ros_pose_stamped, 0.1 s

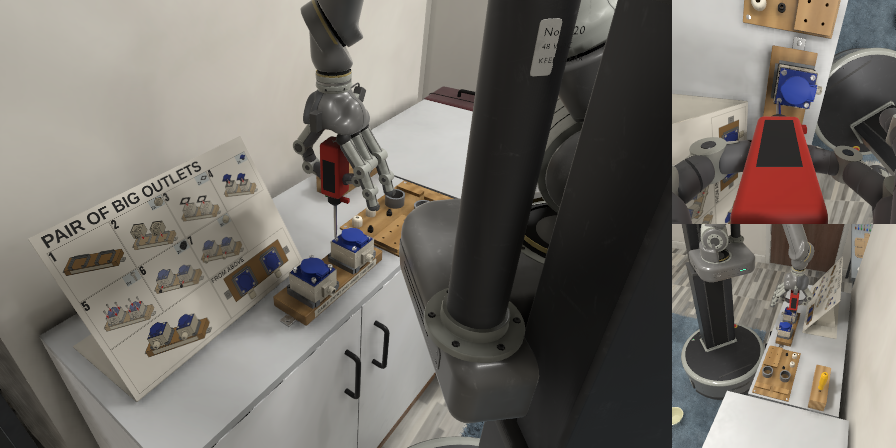R 434 259 223, -2 -2 -100, -63 -78 3, 35, tips 0 -35 157, 30 95 177, 0 24 158, -30 95 176. Base. Camera -336 336 674, 81 -8 -58, -10 -99 -1
pose: {position: {x: 0.4343, y: 0.2591, z: 0.2233}, orientation: {x: 0.943, y: -0.332, z: -0.009, w: 0.011}}
gripper: {position: 0.0351}
thumb: {thumb_x: 0.0000, thumb_y: -0.0346, thumb_z: 0.1571}
index: {index_x: 0.0303, index_y: 0.0947, index_z: 0.1765}
middle: {middle_x: 0.0000, middle_y: 0.0238, middle_z: 0.1578}
ring: {ring_x: -0.0303, ring_y: 0.0948, ring_z: 0.1760}
base: {forward: 0.0000, left: 0.0000, turn_left: 0.000}

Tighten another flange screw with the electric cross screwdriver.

pose: {position: {x: 0.4276, y: 0.2654, z: 0.2357}, orientation: {x: 0.949, y: -0.314, z: -0.010, w: 0.012}}
gripper: {position: 0.0201}
thumb: {thumb_x: 0.0000, thumb_y: -0.0154, thumb_z: 0.1493}
index: {index_x: 0.0303, index_y: 0.0944, index_z: 0.1767}
middle: {middle_x: 0.0000, middle_y: -0.0053, middle_z: 0.1413}
ring: {ring_x: -0.0303, ring_y: 0.0944, ring_z: 0.1762}
base: {forward: 0.0001, left: 0.0000, turn_left: 0.000}
